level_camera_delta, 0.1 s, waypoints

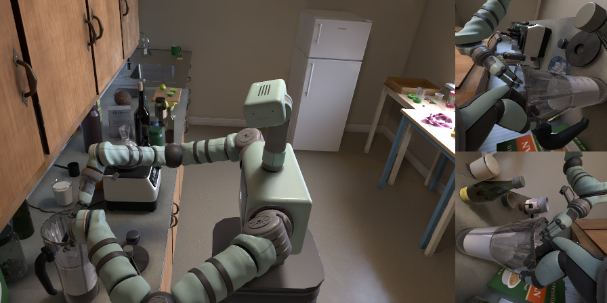R -427 750 857, -56 82 -12, 22 0 -98, 8, tips 13 27 104, 17 49 105, 3 48 106. L -397 751 720, -56 82 -12, 22 0 -98, 3, tips 13 -31 105, 18 -46 106, 3 -47 106. Base. Camera 1036, 4 50 87, 100 -7 0

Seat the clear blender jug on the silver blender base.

R499500501500500500496t500503500i500496500m501501500 L500500500500500500497t500496500i500504500m500501500 B500501500
